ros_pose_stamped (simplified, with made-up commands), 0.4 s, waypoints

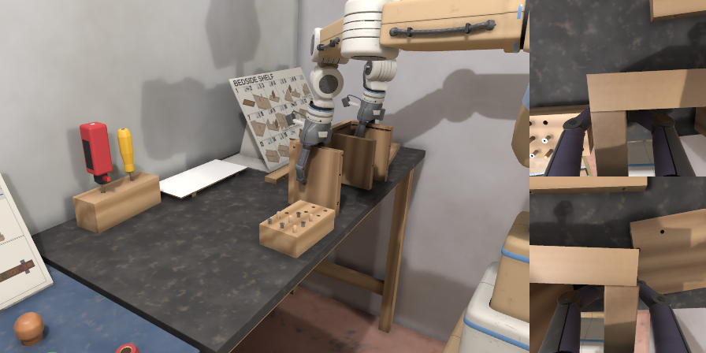R 515 -143 78, 15 0 -99, 0 -100 0, 8, tips 0 -14 144, 0 11 145. L 514 141 77, 16 0 -99, 0 -100 0, 8, tips 0 11 145, 0 -14 146. Base. Camera 25 926 430, 58 -73 -36, -78 -62 0
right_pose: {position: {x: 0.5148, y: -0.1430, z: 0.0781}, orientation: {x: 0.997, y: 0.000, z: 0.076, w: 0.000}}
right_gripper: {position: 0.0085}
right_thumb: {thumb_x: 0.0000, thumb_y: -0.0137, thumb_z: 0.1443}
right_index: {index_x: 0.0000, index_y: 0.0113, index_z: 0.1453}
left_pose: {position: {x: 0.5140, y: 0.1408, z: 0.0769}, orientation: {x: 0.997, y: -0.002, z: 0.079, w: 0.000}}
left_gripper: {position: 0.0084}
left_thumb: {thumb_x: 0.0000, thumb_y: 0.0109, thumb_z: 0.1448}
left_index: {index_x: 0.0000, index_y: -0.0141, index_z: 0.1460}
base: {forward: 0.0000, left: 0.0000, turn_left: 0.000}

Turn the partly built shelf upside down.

right_pose: {position: {x: 0.5162, y: -0.1430, z: 0.0962}, orientation: {x: 0.994, y: 0.000, z: 0.105, w: 0.000}}
right_gripper: {position: 0.0000}
right_thumb: {thumb_x: 0.0000, thumb_y: 0.0232, thumb_z: 0.1194}
right_index: {index_x: 0.0000, index_y: -0.0382, index_z: 0.1020}
left_pose: {position: {x: 0.5154, y: 0.1405, z: 0.0946}, orientation: {x: 0.995, y: -0.002, z: 0.103, w: -0.002}}
left_gripper: {position: 0.0000}
left_thumb: {thumb_x: 0.0000, thumb_y: -0.0257, thumb_z: 0.1178}
left_index: {index_x: 0.0000, index_y: 0.0389, index_z: 0.1001}
base: {forward: -0.0001, left: -0.0002, turn_left: 0.000}
